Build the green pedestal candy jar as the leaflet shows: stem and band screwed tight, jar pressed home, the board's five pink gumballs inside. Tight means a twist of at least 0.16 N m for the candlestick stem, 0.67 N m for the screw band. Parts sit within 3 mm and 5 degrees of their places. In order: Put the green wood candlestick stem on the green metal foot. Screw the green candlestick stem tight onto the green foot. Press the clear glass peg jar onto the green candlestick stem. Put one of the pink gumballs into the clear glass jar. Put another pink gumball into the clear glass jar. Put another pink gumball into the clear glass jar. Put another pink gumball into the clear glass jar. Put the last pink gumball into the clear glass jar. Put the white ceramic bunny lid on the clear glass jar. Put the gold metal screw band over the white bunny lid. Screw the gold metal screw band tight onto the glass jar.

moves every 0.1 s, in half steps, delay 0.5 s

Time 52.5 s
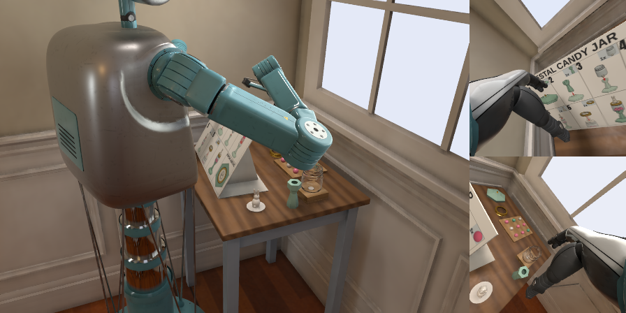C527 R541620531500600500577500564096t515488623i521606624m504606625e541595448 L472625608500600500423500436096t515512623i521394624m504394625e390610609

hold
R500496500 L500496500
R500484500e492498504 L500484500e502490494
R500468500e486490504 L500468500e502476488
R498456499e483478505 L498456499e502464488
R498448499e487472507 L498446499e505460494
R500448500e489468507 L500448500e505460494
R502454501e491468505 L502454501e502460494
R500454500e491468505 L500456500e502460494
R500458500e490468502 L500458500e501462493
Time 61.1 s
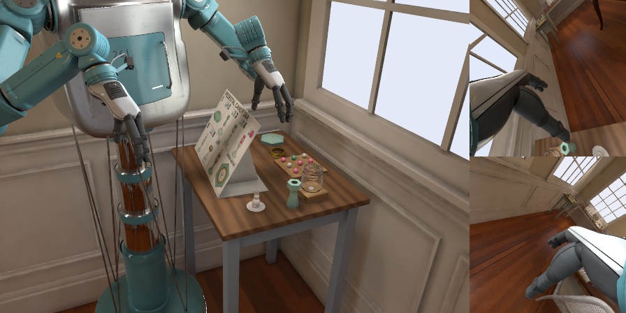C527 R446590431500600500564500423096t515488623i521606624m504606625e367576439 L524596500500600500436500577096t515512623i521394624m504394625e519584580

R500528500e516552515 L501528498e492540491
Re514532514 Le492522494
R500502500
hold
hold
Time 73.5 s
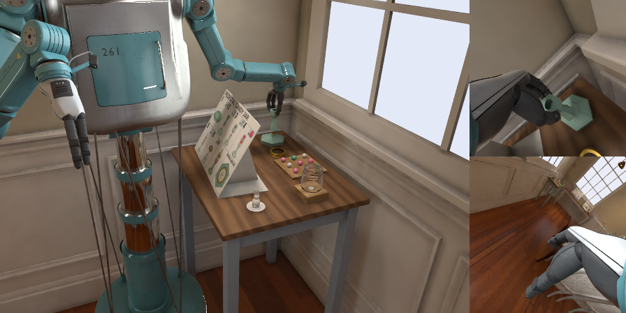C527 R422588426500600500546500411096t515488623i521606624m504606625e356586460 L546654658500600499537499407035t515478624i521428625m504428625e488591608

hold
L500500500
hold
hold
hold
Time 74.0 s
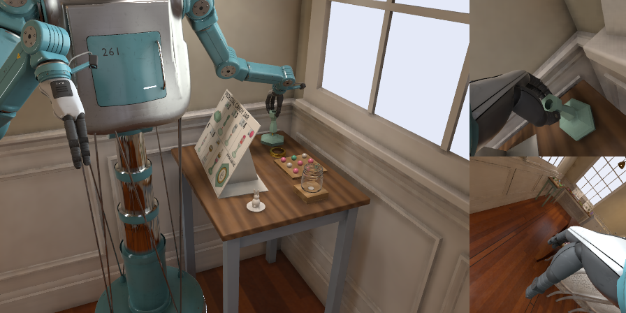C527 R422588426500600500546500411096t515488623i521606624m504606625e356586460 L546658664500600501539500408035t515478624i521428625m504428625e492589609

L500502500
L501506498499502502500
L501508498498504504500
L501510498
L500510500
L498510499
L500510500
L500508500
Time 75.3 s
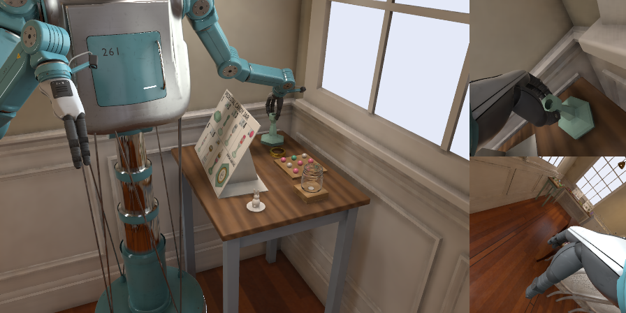C527 R422588426500600500546500411096t515488623i521606624m504606625e356586460 L546662663498600500537500407035t515478624i521428625m504428625e494589608

L501502498500598500500e398498534
L501502498500600500500
L501502498500598500500t501482496i500511498
L499502497500596500500
L500502496499590497500e467438562
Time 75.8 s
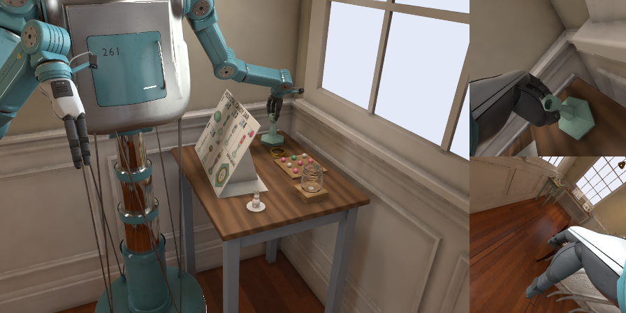C527 R422588426500600500546500411096t515488623i521606624m504606625e356586460 L546662664498600500519500402035t515478624i521428625m504428625e491590609

L500504496498582499500
L501502498498564499500t501490498i500506499m500504499
L500502500498534499500t501499500i500501500m500501500
L500502500t501501500i500499500m500499500
L500502500500502500500t500501500i500498500m500498500
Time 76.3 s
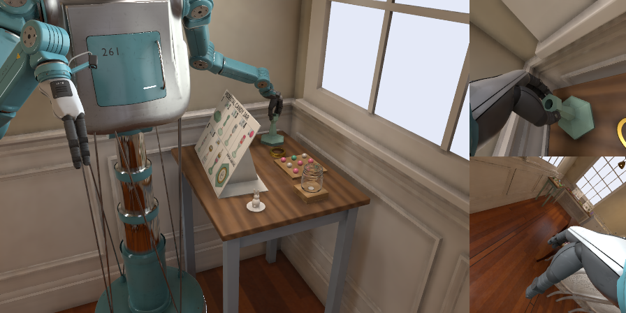C527 R422588426500600500546500411096t515488623i521606624m504606625e356586460 L546662663498600502442500419035t515478624i521428625m504428625e469584619

L501502498500488500500t500502500i500498500m500498500
L504502497498458499500t500502500i500497500m500497500
L502500501498434499500t500507500i500493500m500493500
L498498504500418500500t500505500i500494500
L500498504502402501500
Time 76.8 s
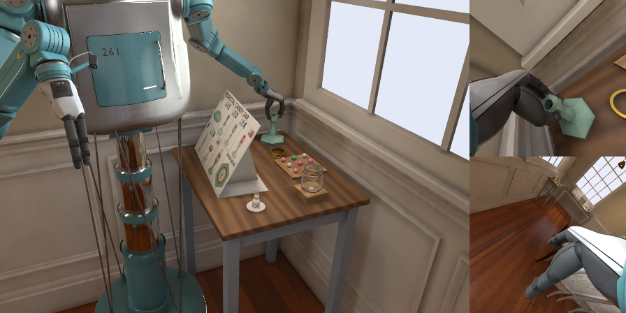C527 R422588426500600500546500411096t515488623i521606624m504606625e356586460 L545662663500600502412501453038t515480624i521427626m504427625e470570631

L500500504500390500500e567550442
L500500504500386500500
L500498504502386501500
L501498503502388501500
L500498500502406501500t500494500i500504500m500505500
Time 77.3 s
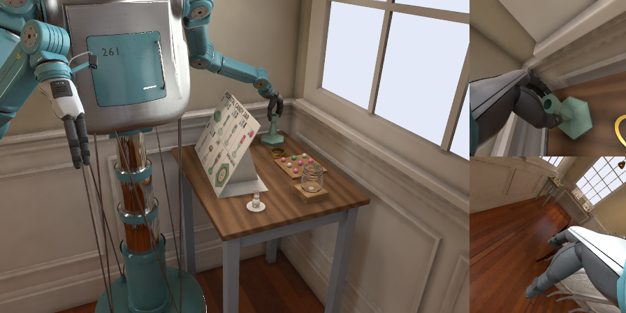C527 R422588426500600500546500411096t515488623i521606624m504606625e356586460 L546662663500600500438500421050t515486624i521421626m504421626e468584620

L499496497502446501500i500510500m500510500
Lt500494500i500505500m500505500
Lt500496500i500506500m500505500
L499500502502514501500t500501500i500502500m500501500
L502500501502554501500t500495499i500506499m501503499
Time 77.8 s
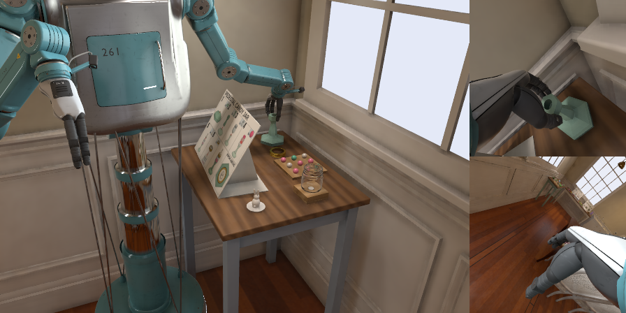C527 R422588426500600500546500411096t515488623i521606624m504606625e356586460 L546662664501600499543499409052t515486624i521420626m504419625e493590608

L501500498500588500500t500489498i500508498m501504499
L499500497500606500500t500485497i500509497m501505498e381512532
L499500497500612500500t500484497i499509498m500506498
L499500497498612499500t500483497i499510498m500506498
L498500499498608499500
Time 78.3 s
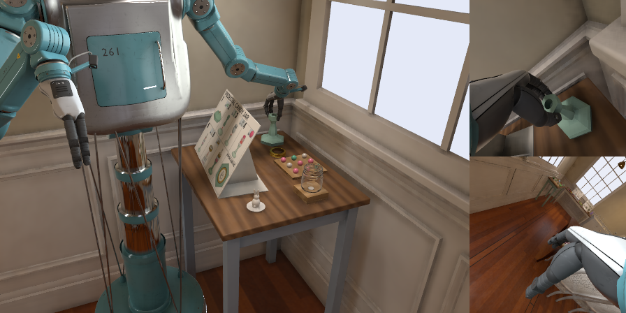C527 R422588426500600500546500411096t515488623i521606624m504606625e356586460 L546662664500600500548500412040t516482624i521427626m504427626e500587606

L496500498500594500500
L498500499498576499500
L498500499498568499500t500486497i500509498
L496498503501548498500t500494499i500504499m500503499
L497498505501522498500t500501500i500499500m500500501
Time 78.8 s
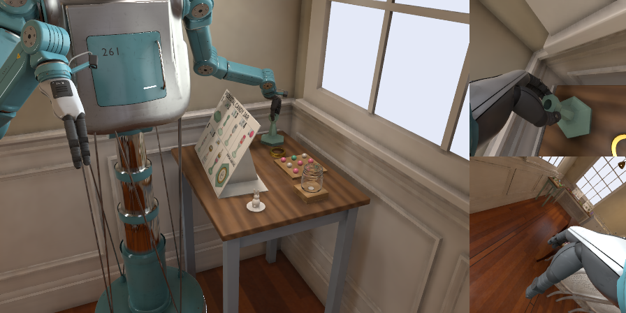C527 R422588426500600500546500411096t515488623i521606624m504606625e356586460 L546662663500600500464500407036t516479624i521429625m504427625e473588615

Lt500502500i500498500m500499500
Lt499502500i500498500m500498500
L502500501497482501500t499502500i500497500m500497500
L503500499497456501500t499504500i500496500m500496500
L502500501500440500500t499506500i499493500m500495500
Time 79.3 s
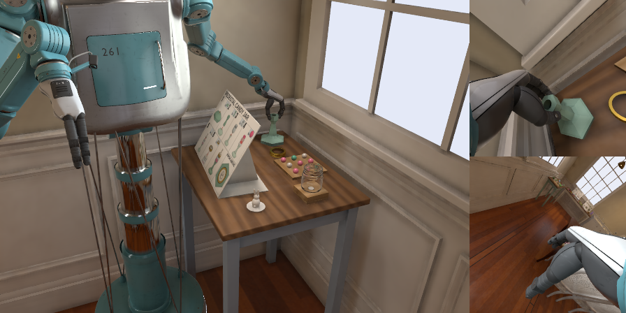C527 R422588426500600500546500411096t515488623i521606624m504606625e356586460 L546662662500600500412501452036t517479624i522429625m504427625e469574628

L499500502502430501500t499505500
L501500503502412501500
L501500503502394501500
L501500503502386501500
L502500501502388501500
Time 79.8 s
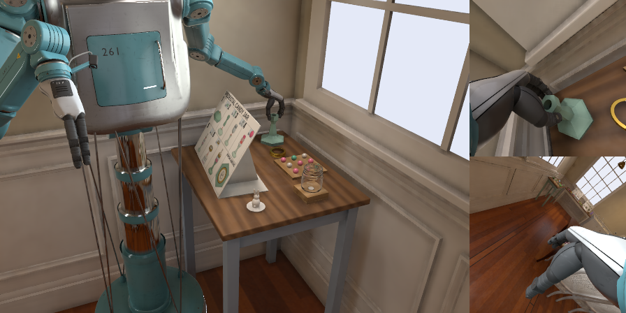C527 R422588426500600500546500411096t515488623i521606624m504606625e356586460 L546662663500600499423499436044t516483624i522425625m504423625e468577626

L502500501502392501500
L502498501502402501500t500496500i500502500m500503500
L500498500501436503500t500493500i500505500m500505500
L501498498501474503500
Lt500495500i500505500m500505500
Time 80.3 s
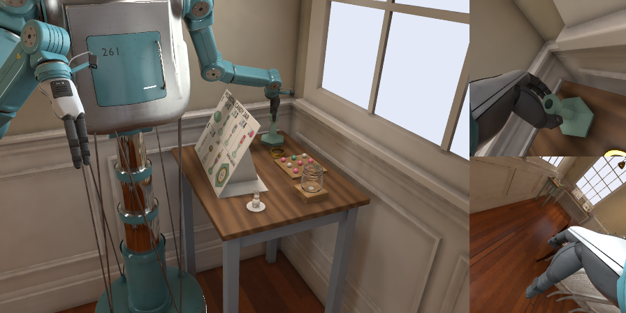C527 R422588426500600500546500411096t515488623i521606624m504606625e356586460 L545662663501600499501499400052t515487624i521420625m504420625e479592610

L500498500500506500500t500496500i500504500m500505500
L502500501500542500500i500504500m501500500
L503502499500580500500t500498499i500501500m500501499e396534515
L499500497500602500500t500492498i500505499m500503499
L497500496500610500500t500485497i500510498m500506499
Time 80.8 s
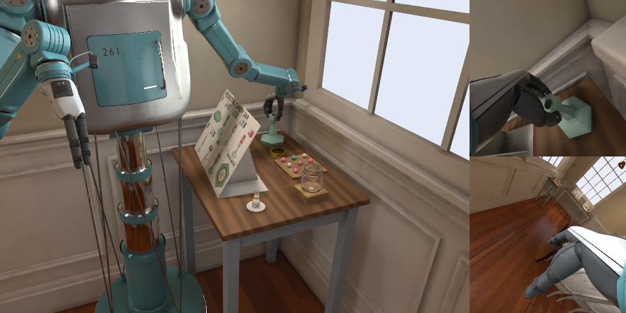C527 R422588426500600500546500411096t515488623i521606624m504606625e356586460 L546662664500600500556500417043t516482624i521424625m504424625e502587605

L499500497498612499500t500483497i500512498m500506499
L499500497498612499500t500483497i500513498m500506499
L499500497499598497500t500483496i500513497m500507498
L499500497499578497500
L501500498498568499500e498432562
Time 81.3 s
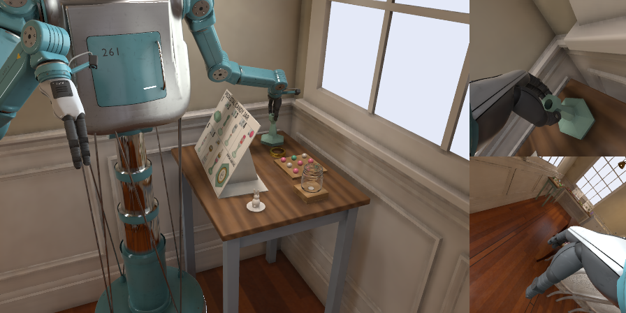C527 R422588426500600500546500411096t515488623i521606624m504606625e356586460 L546662663499600500500500400037t516479624i521426625m504427625e485592608

L500500500498556499500t501490498i500508499m500504499
L499498502500532500500t501498500i500501500m500501500
Lt501500500i500499500m500499500
L500500500t500501500i500498500m500498500
L501500498498492499500t500501500i500498500m500497500
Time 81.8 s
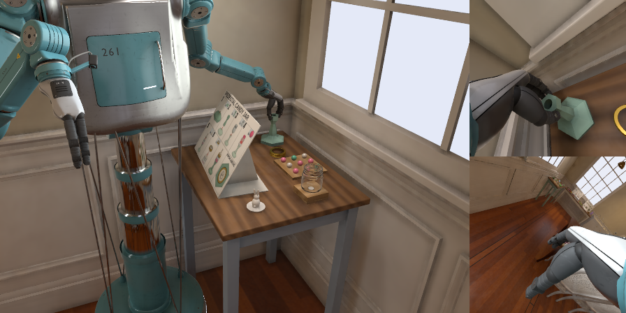C527 R422588426500600500546500411096t515488623i521606624m504606625e356586460 L546662663500600500427500431035t515477624i521427625m504428625e467583621

L503500499498468499500t500502500i500497500m500497500
L502500501500446500500t500507500i500494500m500494500
L499500502502436501500t500508500i500496500
L499500502502422501500t500505500
L500500504500402500500
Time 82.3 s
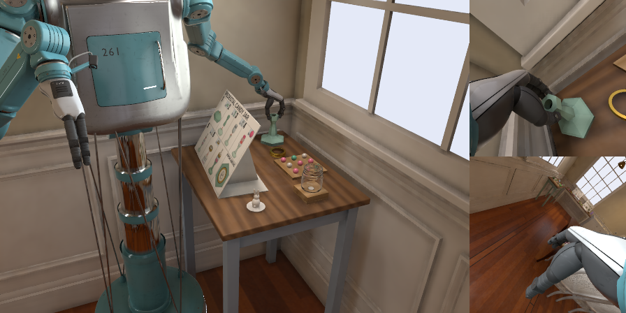C527 R422588426500600500546500411096t515488623i521606624m504606625e356586460 L545662663500600500412500452039t516480624i521425625m504426625e469574628

L502500505502390501500
L501500503502386501500e599520454
L499500502502388501500
L498500504502394501500m501500500
L500498500501418503500t500494500i500505500m501505500
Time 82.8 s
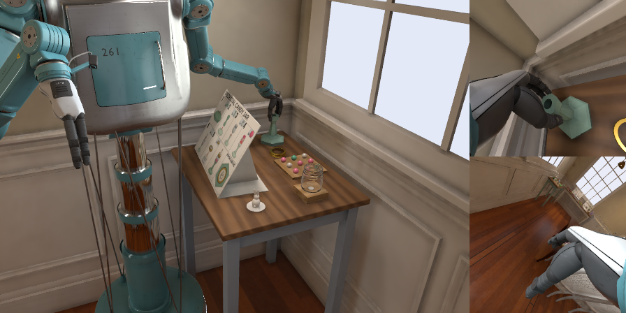C527 R422588426500600500546500411096t515488623i521606624m504606625e356586460 L546662663500600499451499413052t515487624i521420625m504420625e469587617

L501498498501458503500
L498498499501486503500i500505500m500505500
Lt500496500i500505500m500505500
L500500500t499501500i500505500m500505500
Lt500497500i500502500m500501500
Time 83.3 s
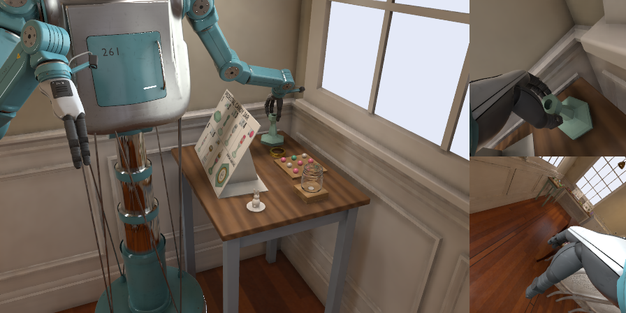C527 R422588426500600500546500411096t515488623i521606624m504606625e356586460 L546662664501600499546499411052t515487624i521420625m504420625e494590606

Lt500489498i500505499m500501499
Lt501486498i500506499m500501499
Lm500502499
L500500500500522500500t500487498i500509498m500505499
L500500500500562500500i499510498m500506499
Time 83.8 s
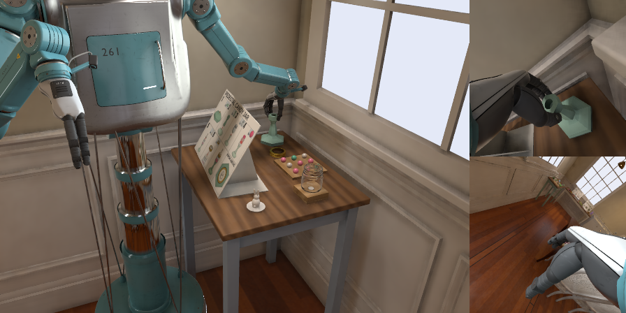C527 R422588426500600500546500411096t515488623i521606624m504606625e356586460 L546662664500600500556500417041t516483625i521427626m504427625e502587605

L498500499500594500500t500485497i499511498m500507499
L498500499501608498500t500483496i499512497
L498500499501612498500t500482496e387492542
L498500499500612500500m501506498
L498500499500606500500
L498500499498590499500
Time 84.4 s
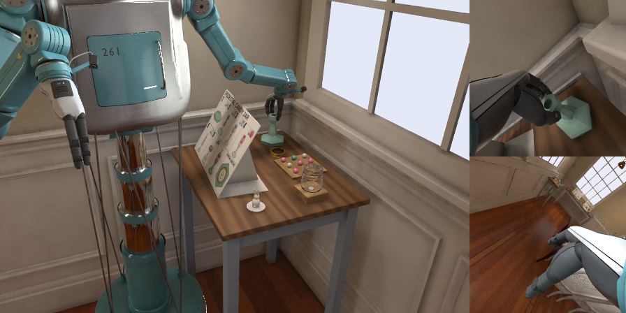C527 R422588426500600500546500411096t515488623i521606624m504606625e356586460 L546662663500600500538500408036t516479624i521428625m504427625e495590605

L498500499498574499500
L498500499498564499500t500486497i499509498m500505499
L499498502499542497500t500495499i500503499m500502499
L498498504501518498500t501501500i500499500m500499500
Lt500502500i500498500
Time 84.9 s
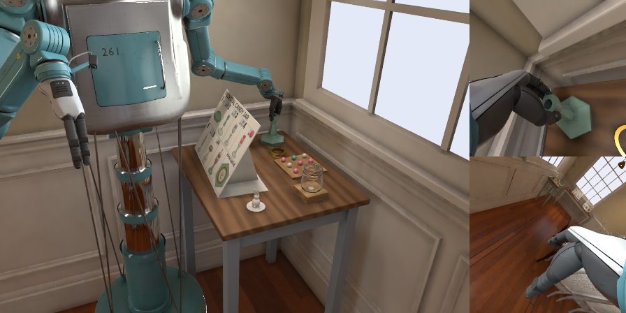C527 R422588426500600500546500411096t515488623i521606624m504606625e356586460 L546662663499600500443500418035t516479624i521429625m504428625e469587616

L499500502500498500500t499502500i500498500m500498500
L502500501497478501500t499502500i500498500m500497500
L503500499497454501500t499505500i500495500m500495500
L502500501500440500500t499506500i500493500m500494500
L499500502502430501500
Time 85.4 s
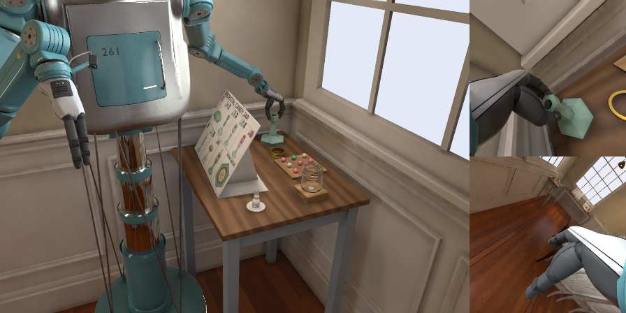C527 R422588426500600500546500411096t515488623i521606624m504606625e356586460 L546662663500600500412500453037t517480624i521428625m504427625e468575627

L501500503502410501500t499502500i500497500
L501500503502394501500
L503500504502388501500
L502500501502388501500
L502500501502392501500
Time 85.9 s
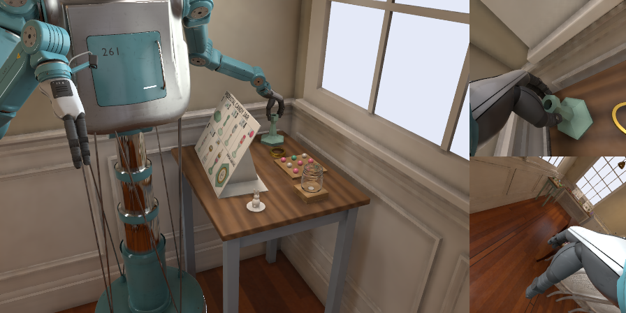C527 R422588426500600500546500411096t515488623i521606624m504606625e356586460 L546662663500600499428499430047t516485624i521423625m504422625e467583621

L502498501502404501500t500496500i500503500m500503500
L500498500501442503500t500494500i500505500m500509500
L501498498501478503500m500510500
Lt500495500i500505500m500505500
L500498500500508500500t500496500i500504500m500499500
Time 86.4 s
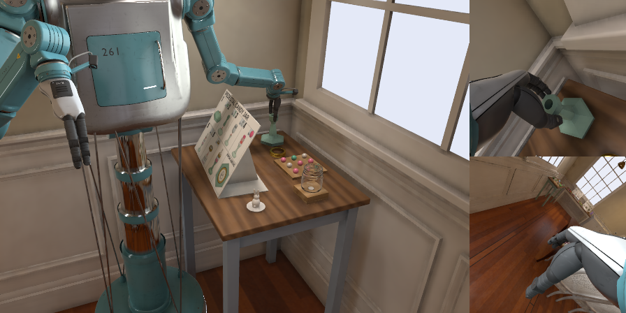C527 R422588426500600500546500411096t515488623i521606624m504606625e356586460 L546662663501600499513499401052t515487624i521420625m504419625e486593606

L503500499500546500500t500496500i500504501
L503500499502582501500t500498499i500501500m500503499
L499500497500602500500t501491498i499505499m500505499
L499500497498610499500t501485496i499511497m500507498e382506534
L499500497500614500500t501484496i499512497m500506498
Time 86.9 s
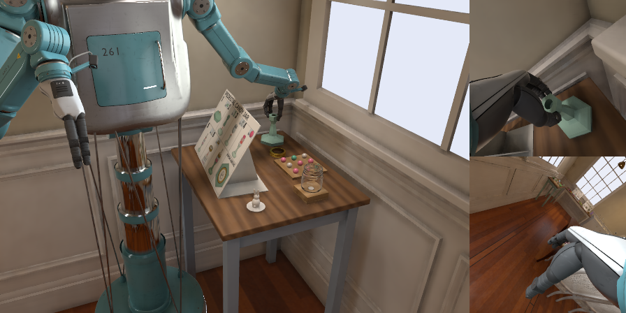C527 R422588426500600500546500411096t515488623i521606624m504606625e356586460 L545662664500600500556500417041t515481624i521425625m504426626e503587604

L499500497501612498500t500483496i500513497m500507498
L499500497499598497500m501506499
L499498497498580499500t500484497
L499500497498570499500t500485497
L500498500498552499500t500493499i500506499m500503499
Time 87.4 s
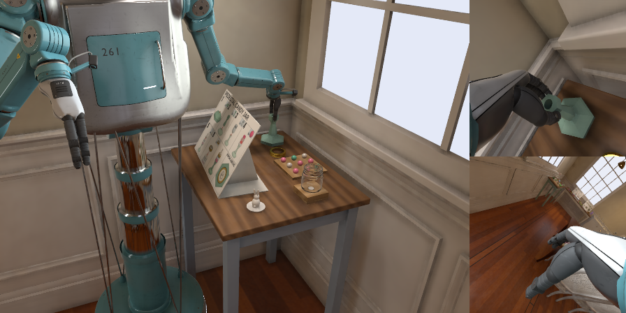C527 R422588426500600500546500411096t515488623i521606624m504606625e356586460 L546662663499600500488500401036t516478624i521426625m504428625e480593607

L499498502498524499500t501500500i500499500m499500500
Lt501501500m499499500
L500498500500502500500t501501500i500498500m500498500
L500500500500486500500t501502500i500498500m500498500
L502500501500458500500t500503500i500497500m500497500
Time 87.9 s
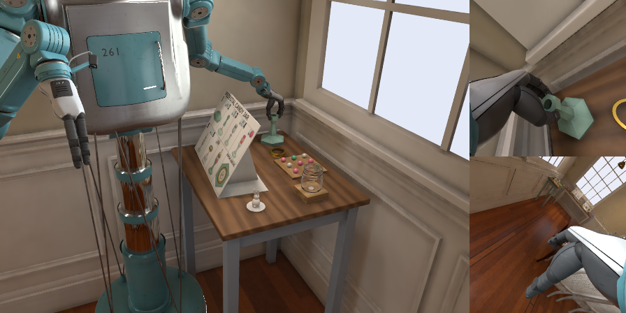C527 R422588426500600500546500411096t515488623i521606624m504606625e356586460 L546662663500600500418500443036t514478624i521427625m504428625e467581623

L502500501500440500500t500506500i500495500m500495500
L501500503500432500500m500495500
L499500502500414500500
L501500503502396501500
L501500503502386501500
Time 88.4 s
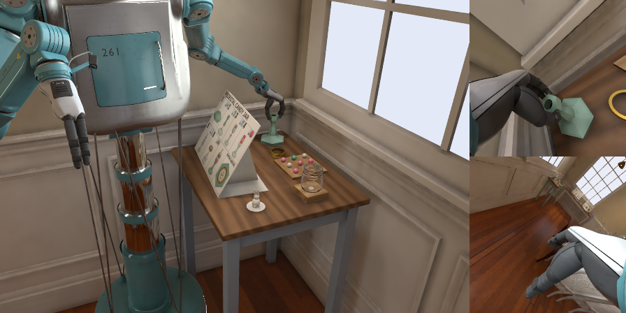C527 R422588426500600500546500411096t515488623i521606624m504606625e356586460 L546662663500600500414500450040t515480624i521425625m504426625e468578625

L501500503502386501500
L499500502502390501500
L499500502501400503500t500496500i500502500m500502500
L500500500501434503500t500494500i500505500m500505500
L501498498501472503500
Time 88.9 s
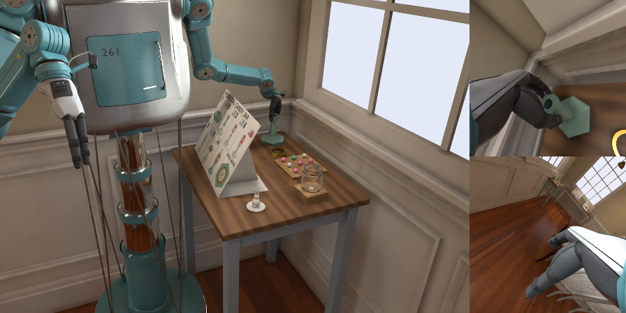C527 R422588426500600500546500411096t515488623i521606624m504606625e356586460 L546662663500600499468499405051t515486624i521420625m504420625e474592610

L498498499502492501500t500496500i500505500m500505500
L500498500502502501500t500501500i500505500m500505500
L500500500500538500500m500505500
L500502500500578500500t500498500i500501500m501500500
L499500497500600500500t500489498i500503499m501501499
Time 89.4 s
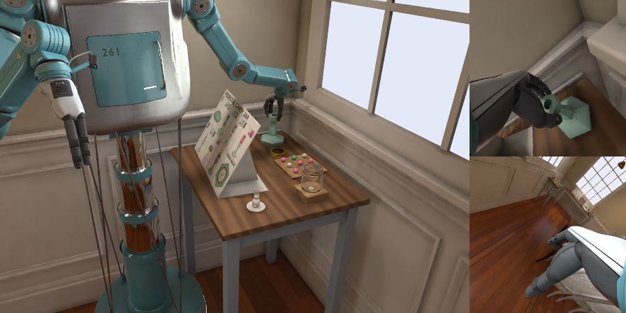C527 R422588426500600500546500411096t515488623i521606624m504606625e356586460 L546662664501600499550499413049t515485624i521421625m504421625e502588603

L499500497500610500500t500481497i500508498m501503499
L503500499500614500500t501482496i500510498m500505498e394488545
L503500499501612498500t501483497i499512498m500507499
L503498499499600497500m500508499
L504498497498582499500
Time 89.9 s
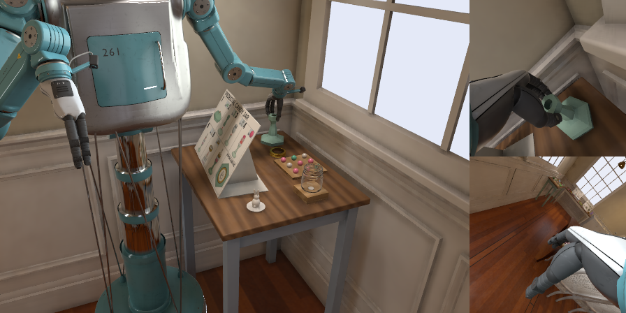C527 R422588426500600500546500411096t515488623i521606624m504606625e356586460 L546662664500600500531500405041t516483624i521428625m504427625e493593603

L502500496498572499500m501507498
L501500498498556499500t501490498i500506499m501504499
L500498500498530499500t501499500i500501500m501500500
L501498498498510499500t500501500i500499500m500499500
Lt500501500i500498500m500498500
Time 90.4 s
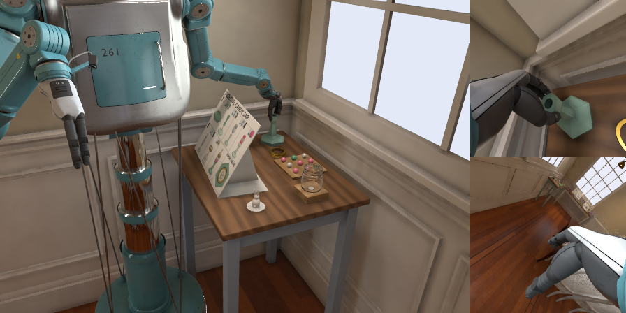C527 R422588426500600500546500411096t515488623i521606624m504606625e356586460 L545662663499600501438500422036t515479624i521428625m504427625e468589615

L501500498498488499500t500501500i500497500m500497500
L503500499498462499500t501502500i500497500m500497500
L503500499500442500500t501506500i500494500m500494500
L502500501502432501500t501506500
L498500504502414501500t500504500
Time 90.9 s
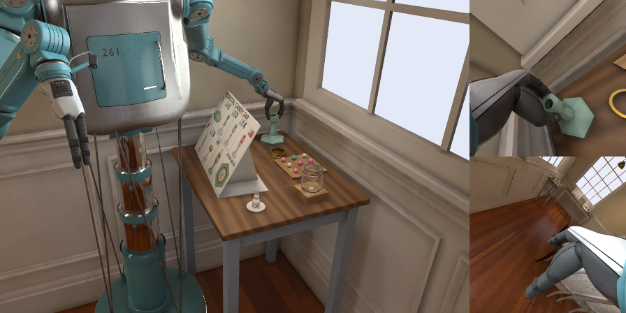C527 R422588426500600500546500411096t515488623i521606624m504606625e356586460 L545662663500600500412500453039t515481624i521428625m504426626e467578625

L497502505502396501500t500501500i500498500m501500499
L497500505502386501500t500499500
L500500504502384501500
L499500502501388503500
L499500502501396503500t500498500i500502500m500501500
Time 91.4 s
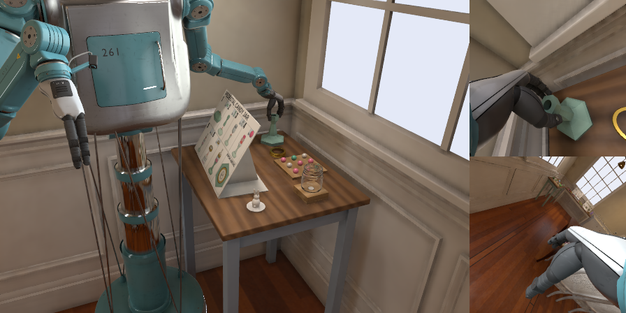C527 R422588426500600500546500411096t515488623i521606624m504606625e356586460 L546662662500600499434500425050t515486624i521422625m503420626e468588616

L497498501501430503500t500495500i500505500m500507500
L498498499501468503500m500504500
Lt500495500i500505500m500504500
Lt500496500i500505500m500504500
Lt500496500i501500500
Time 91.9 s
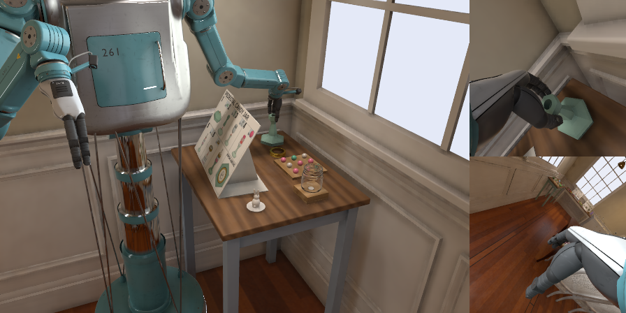C527 R422588426500600500546500411096t515488623i521606624m504606625e356586460 L546662663501600499526499404052t515487624i521420625m504420625e492594602

Lt500496500i500499500m500504500
Lt500496499i500504499m499500500
Lt500490498i500509499m500502499
L500500500500502500500t501484496i500513497m500505498
L500500500500532500500t501484496m500506498
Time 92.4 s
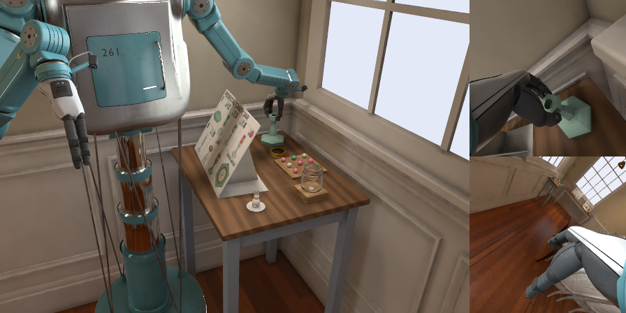C527 R422588426500600500546500411096t515488623i521606624m504606625e356586460 L546662664500600500556499417041t515481624i521425625m504426625e504588603

L501500498500574500500t501483496i499513497m500507498
L499500497501600498500
L499500497501608498500
L499500497500612500500e392492542
L499500497500612500500
L499500497498602499500
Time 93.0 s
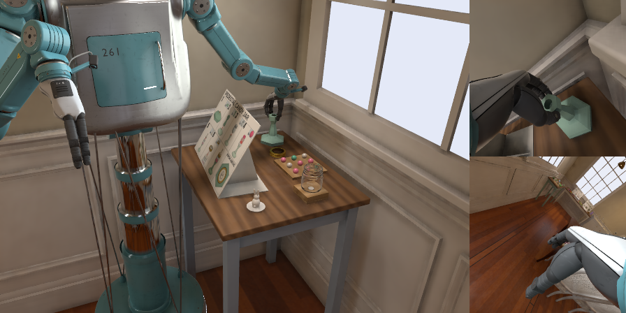C527 R422588426500600500546500411096t515488623i521606624m504606625e356586460 L546662664500600500548500412036t515478624i521427625m504428625e500590602

L499500497498586499500
L499500497498574499500
L498498499498556499500t501491498i500507499m500503499
L499498502499530497500t501499500i500501500m500501500e501474525
Lt500501500i500499500m500499500
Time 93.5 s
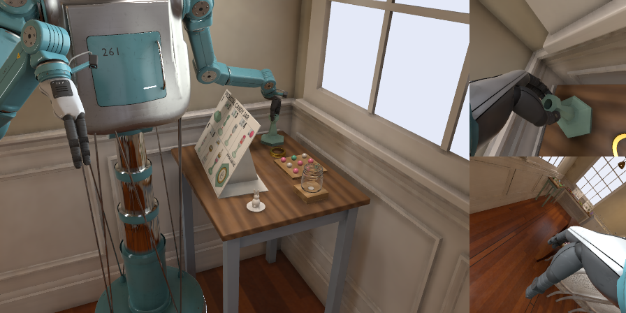C527 R422588426500600500546500411096t515488623i521606624m504606625e356586460 L546663663499600500454500411036t515478624i521427625m504428625e472593609

L500498500500502500500t500501500i500498500m500498500
L501500498499490502500t500501500i500498500m500497500
L503500499499462502500t500502500i500498500m500497500
L502500501500440500500t500507500i500495500m500494500
L499500502501428498500t500506500i500496500
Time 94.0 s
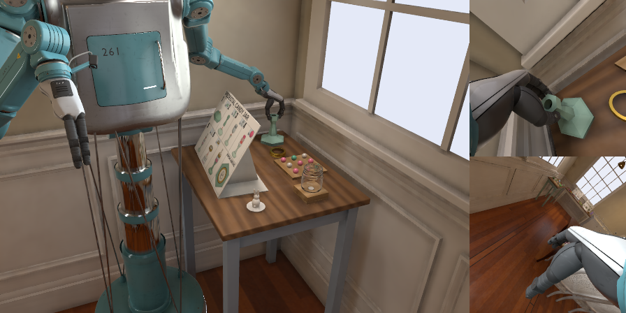C527 R422588426500600500546500411096t515488623i521606624m504606625e356586460 L546662663500600500412500452037t515479624i521426625m504428625e467580623

L498500504502410501500
L500502504502394501500
L501500503502388501500
L501500503502388501500
L499498502501390503500
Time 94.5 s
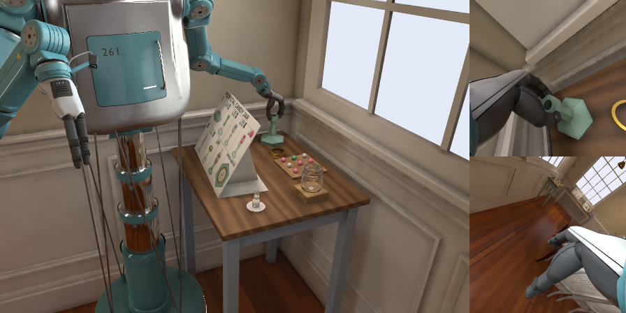C527 R422588426500600500546500411096t515488623i521606624m504606625e356586460 L546662663500600499425499433044t515482624i521423625m504424625e467586617

L499498502501398503500t500497500i501502500m500502500
L499498502501432503500t500494500i501505500m500507500
L498498499501470503500
Lt500495500i500505500
L498500499502504501500t500501500i500504500m500504500
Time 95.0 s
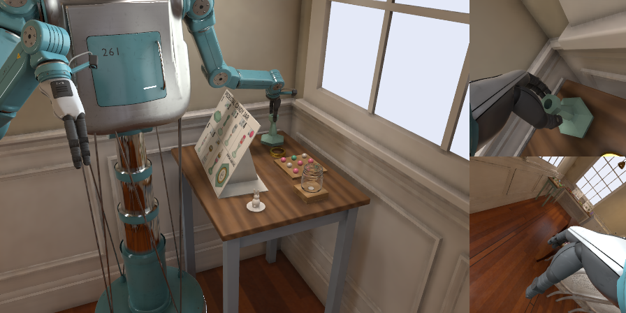C527 R422588426500600500546500411096t515488623i521606624m504606625e356586460 L546663663501600499498499400051t515486624i521420625m504420625e487595601

L502500501500536500500i500504500
L500500500500574500500t500498500i500501500m501500500
L501500498501598498500t500490499i499504500m501502500e384540504
L502500496501608498500t501482497i499508498m501504499
L502500496500610500500t501482497i499510498m500506499
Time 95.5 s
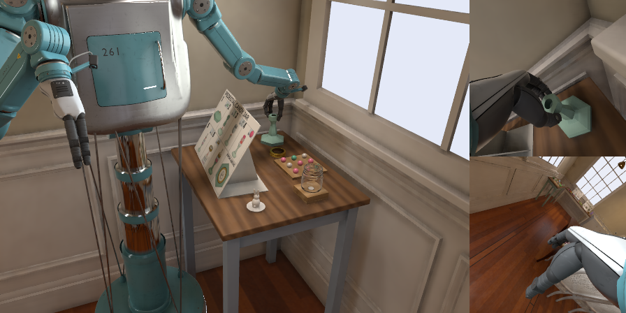C527 R422588426500600500546500411096t515488623i521606624m504606625e356586460 L546662664500600499556499417042t515482624i521424625m504426625e504588602

L503500499498612499500t501482496i500512497m500509498
L503500499498602499500
L501500498499586497500t502485497i500510498m501508498
L502500496498576499500t502483496i500511498
L501500498498556499500t501491499i500506499m501504499
